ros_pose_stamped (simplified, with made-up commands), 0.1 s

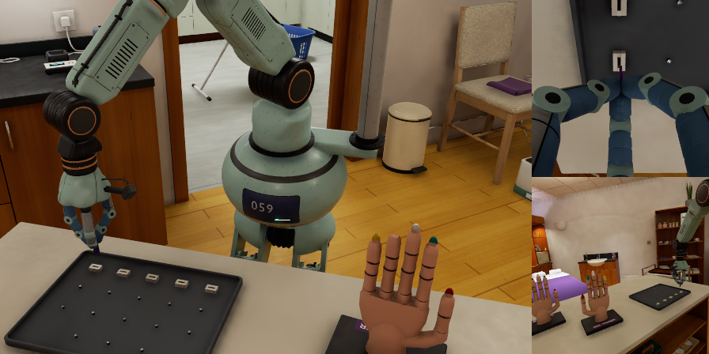R 444 -256 82, 1 0 -100, 87 -50 1, 1, tips 0 -8 146, 8 5 146, -6 4 147. Base. Camera 1192 267 684, -85 -21 -48, -25 97 1
pose: {position: {x: 0.4440, y: -0.2558, z: 0.0823}, orientation: {x: 0.865, y: 0.501, z: 0.003, w: 0.002}}
gripper: {position: 0.0007}
thumb: {thumb_x: 0.0000, thumb_y: -0.0083, thumb_z: 0.1462}
index: {index_x: 0.0082, index_y: 0.0048, index_z: 0.1464}
middle: {middle_x: -0.0064, middle_y: 0.0035, middle_z: 0.1467}
base: {forward: 0.0000, left: 0.0000, turn_left: 0.000}

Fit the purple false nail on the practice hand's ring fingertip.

pose: {position: {x: 0.4488, y: -0.2207, z: 0.1201}, orientation: {x: 0.868, y: 0.497, z: 0.001, w: 0.001}}
gripper: {position: 0.0000}
thumb: {thumb_x: 0.0000, thumb_y: -0.0054, thumb_z: 0.1445}
index: {index_x: 0.0047, index_y: 0.0023, index_z: 0.1441}
middle: {middle_x: -0.0022, middle_y: 0.0014, middle_z: 0.1446}
base: {forward: 0.0000, left: -0.0002, turn_left: 0.000}
